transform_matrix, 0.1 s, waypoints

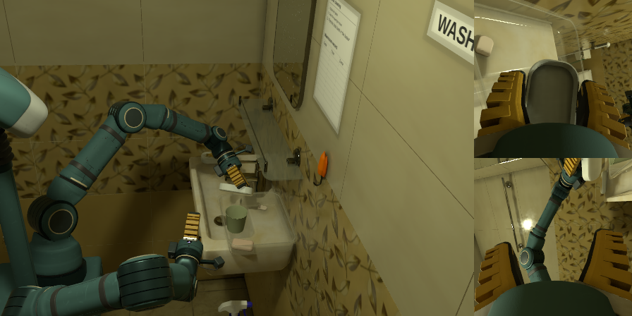R 459 89 175, 26 94 21, 5 20 -98, 75. L 646 351 122, 41 -73 -55, -33 -68 66, 57. Camera 352 -1001 1092, 17 83 -53, 99 -16 5
right matrix: 0.965 0.054 0.258 0.459 -0.264 0.198 0.944 0.089 0.000 -0.979 0.205 0.175; gripper: 0.075
left matrix: 0.848 -0.335 0.411 0.646 0.087 -0.677 -0.731 0.351 0.523 0.655 -0.545 0.122; gripper: 0.057

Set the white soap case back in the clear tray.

right matrix: 0.966 0.049 0.253 0.440 -0.257 0.189 0.948 0.014 -0.002 -0.981 0.195 0.178; gripper: 0.074
left matrix: 0.764 -0.474 0.437 0.675 -0.161 -0.797 -0.581 0.334 0.624 0.374 -0.686 0.099; gripper: 0.035
